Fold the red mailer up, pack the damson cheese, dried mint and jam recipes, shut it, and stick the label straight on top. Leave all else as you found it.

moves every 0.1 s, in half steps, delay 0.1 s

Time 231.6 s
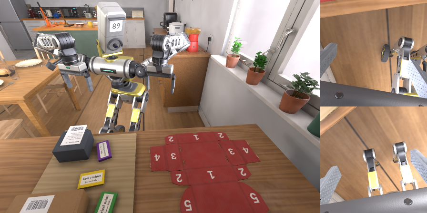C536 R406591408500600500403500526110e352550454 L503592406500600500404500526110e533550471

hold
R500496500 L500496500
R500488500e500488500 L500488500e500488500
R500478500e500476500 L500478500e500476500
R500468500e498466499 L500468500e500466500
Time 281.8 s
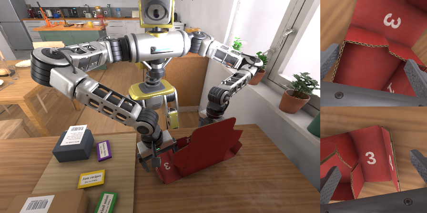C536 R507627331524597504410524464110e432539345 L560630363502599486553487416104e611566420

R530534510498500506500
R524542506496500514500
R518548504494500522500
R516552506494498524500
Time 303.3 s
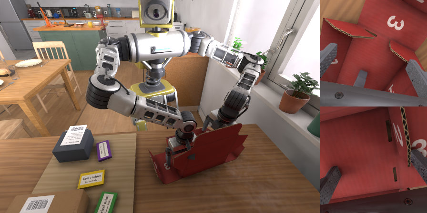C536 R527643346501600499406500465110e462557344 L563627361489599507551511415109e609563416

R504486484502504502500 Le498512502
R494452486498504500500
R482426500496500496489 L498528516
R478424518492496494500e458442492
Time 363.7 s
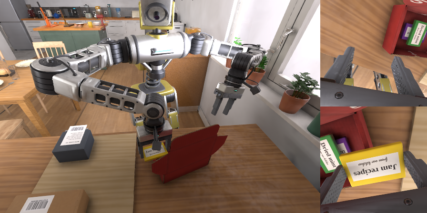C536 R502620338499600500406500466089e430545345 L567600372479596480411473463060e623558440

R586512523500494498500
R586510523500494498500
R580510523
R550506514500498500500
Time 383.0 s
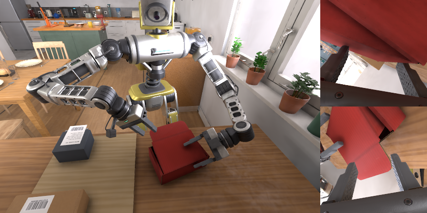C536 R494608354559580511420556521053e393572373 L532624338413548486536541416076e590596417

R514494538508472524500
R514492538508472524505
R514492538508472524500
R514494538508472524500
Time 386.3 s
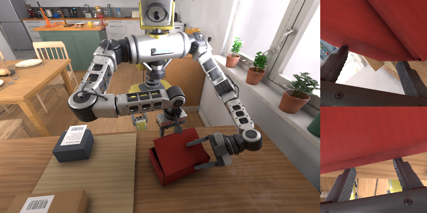C536 R514625364495599510408500460058e446570345 L533622335409540497531564430076e584591409

R514506464468502486500 L496506506500502498500
R510502474472502488500 L496508508492502496500
R504498488478502490500 L496512508484502492500e518508518
R502498496480500490500 L496514508480502490500e520508522
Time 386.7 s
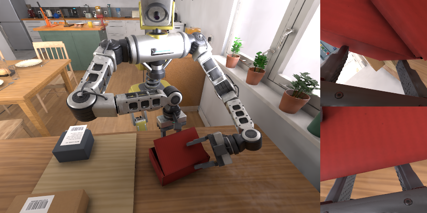C536 R516627358504599489408499460058e445570345 L533622336409541497530563428076e585592409

R502498498482500492500 L498512508480500490500
R502498498488502494500 L498512508480500490500
R502498500494502496500 L498510508480502490500
R500498502 L498510508480502490500
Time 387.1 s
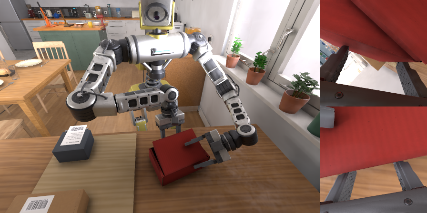C536 R516627358509597478408500460058e444570345 L532623337411545490534550420076e589594414

R498496506498500498500 L498510506480500490500
R492490518 L498510506478500490500
R486482532 L498512508478502490500
R482470544 L498512506478500490500
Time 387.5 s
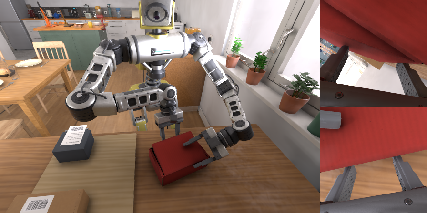C536 R516626360510597477408500460058e443570345 L532625338415549483537535414076e591596418

R480460550 L498510506478500490500
R484456540 L498508504482500492500
R488458528 L498508504486502494500
R494474514
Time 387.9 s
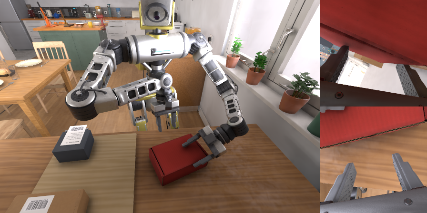C536 R512618370511597476408500461058e444568345 L532626339418552475539519410076e593598422

hold
L500504502500500498500
hold
hold
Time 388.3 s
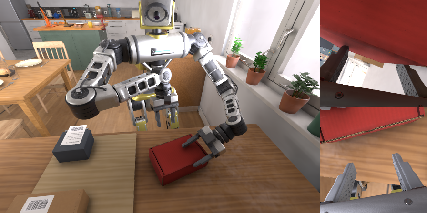C536 R511614371511597476408500461058e445567344 L532626339419552474539516409076e593599423

L504490498
L506476496
L508464492
L508466494
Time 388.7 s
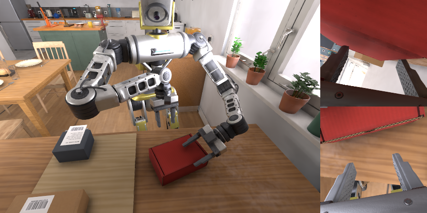C536 R511615371510597476408500461058e445567344 L532624338419552474539515409076e594598423

L506478496
hold
hold
hold
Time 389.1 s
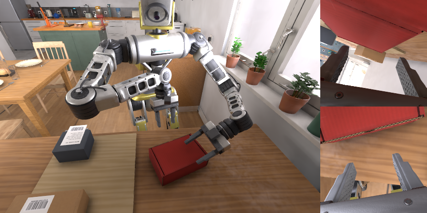C536 R511615371510597476408500461058e445567344 L533619338419552474539515409076e595596422

B498500496
B492500485
B485500470
L496498500 B477501455
R498498500 L496498500 B471502443
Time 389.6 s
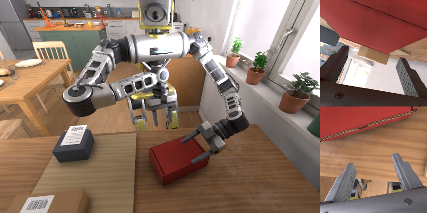C536 R506615374509597476406500465058e439567350 L527620339418552478535515407076e592596420

B467502435
B466502431
R498500500 L498500500 B466502431
B468502435
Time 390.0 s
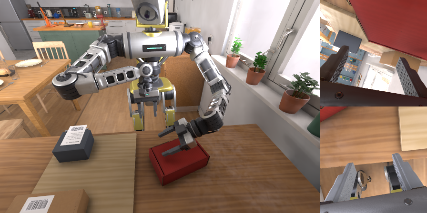C536 R487614386505597475401500483058e417567375 L501619348415552494517515403076e581596415

B472502443
B477501454
B484500469
R502502499 L504502498 B493500485
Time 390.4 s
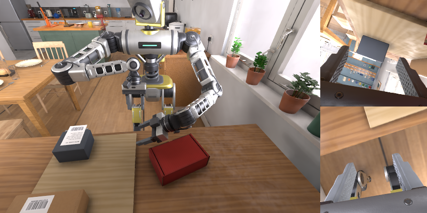C536 R472614400500597474400500500058e401567402 L479619361415553509499515401076e569596413

R504502498 L505502498
hold
hold
hold
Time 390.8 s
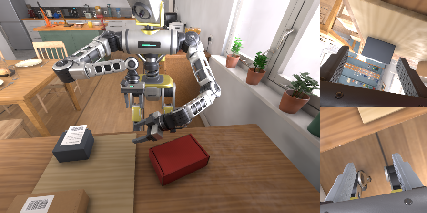C536 R471615402500597474400500503058e400567406 L477620362416552511497515401076e568596413

hold
R512492459498506496497 L503486497
R525486419498510495500 L508472494
R531482400497512493497 L522470490499498498500
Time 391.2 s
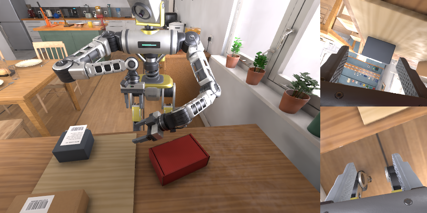C536 R471614399500596474400501505055e400566405 L477618362416552511497515401076e568596413

R531482400497512493493 L534476489499494498493
R530482401496514491500 L551486488497490497500
R530482403496514491496 L569496486496488495488
R530482403496512491500 L575502486498488495500
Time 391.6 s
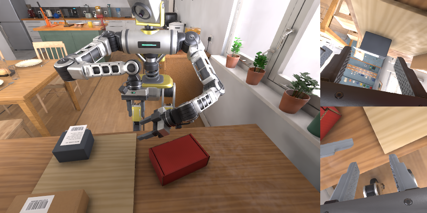C536 R478610378502596472401507514048e405563402 L484613360416554507501514401069e573593413

R530482401496512491495 L575504486498486495495
R529482399496514491500 L575504486496486495500
R526482403494516492496 L576504488496486495494
R507482413492520488500 L575502486496486495500
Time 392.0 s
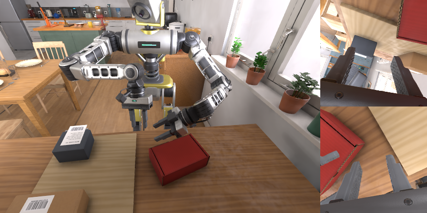C536 R483607359505595470403512522039e414561399 L498614357418557498511512401057e584592419

R484480430493524484500 L575502486498486495494
R455484468492528482500 L575502486498488495500
R432490505493530484500 L575502486496486495495
R418494533493530484500 L576502488495486494500
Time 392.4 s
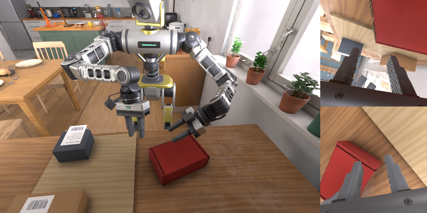C536 R481603343509593464411524539035e414560399 L517614354421560487522508403045e593589425

R413494546493528484500 L576502488495486494494e536478525
R413498550493526485500 L577502485498486495500
R413498550495524485500 L577502485498486495494
R413498550495524485500 L577502485496486495500
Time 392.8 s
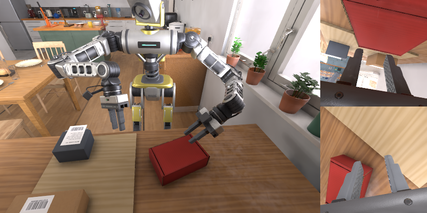C536 R463601351512589456425537555035e393563409 L534615351426563476533504406034e600585431

R414498552495524485500 L571502487496488495500
R414498552496524486500 L545502493498492496500
R411498551496526486500 L514502498
R411500551495526485500
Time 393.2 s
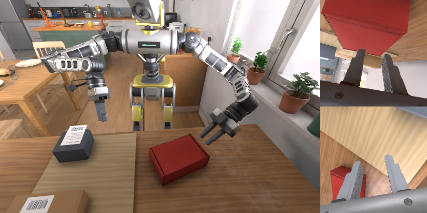C536 R444601363514586450441547565035e375563426 L548615348430564469541500409028e604583435

R413500550493524485500
R413498550494524487500
R411498551496524486500
R411500551496524486500
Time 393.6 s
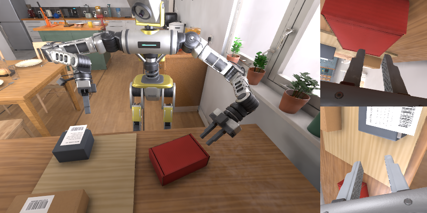C536 R425601374513582444460556572035e362557451 L548615348430564469541500409028e604583435

R416504547495526485500
R439526534493528485500
R465546520493526485500
R486538508498516490500
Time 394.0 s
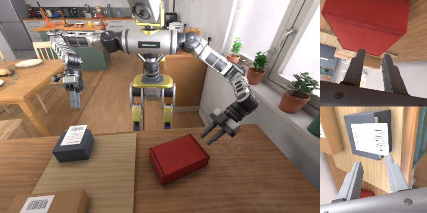C536 R408602383510578438481563576035e360546474 L548615348430564469541500409028e604583435

hold
hold
hold
R502518486
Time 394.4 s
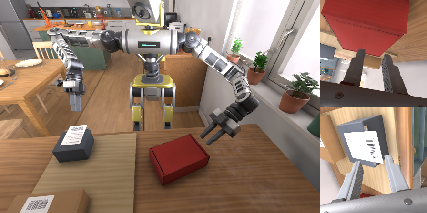C536 R406607385509577437489564576035e360545475 L548615348430564469541500409028e604583435

R505538472
R507548466
R505546467
R504542470498500501500
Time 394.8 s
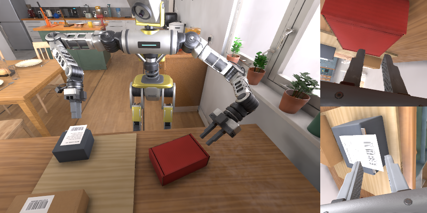C536 R407615379509577437489564576035e359550469 L548615348430564469541500409028e604583435

R504538470
R505526473
R503512479500500500497
R501498488
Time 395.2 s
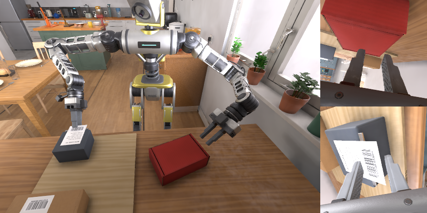C536 R408622373509576436489564576035e360556461 L548615348430564469541500409028e604582435

R499488498500500500494
R499484503
R499484503500500500490
R500486500
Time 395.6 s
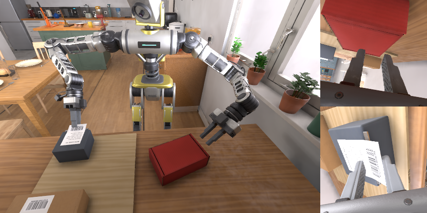C536 R408620372509577436489564576017e360556461 L548615348430564469541500409028e604582435

R501488497500500500490
R502492495
R502496495500500500495
R499498498
